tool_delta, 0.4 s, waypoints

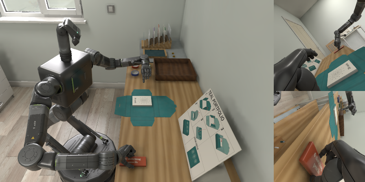R -14 892 568, 62 79 0, 2 -1 100, 33, tips 15 12 124, 15 76 125, 6 44 67, -10 40 59, -21 40 54. L 65 806 1193, 1 71 -71, 0 71 71, 96, tips 15 21 118, 21 -115 119, 4 -116 120, -13 -115 117, -29 -113 96. Base. Camera 907, 1 61 80, 100 -1 0

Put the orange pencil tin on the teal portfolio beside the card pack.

R483500480500500500485t503523496i502478495m500500496r500501498l500501498 L498507489508501500500t500500500i500500500l500500499 B500500500
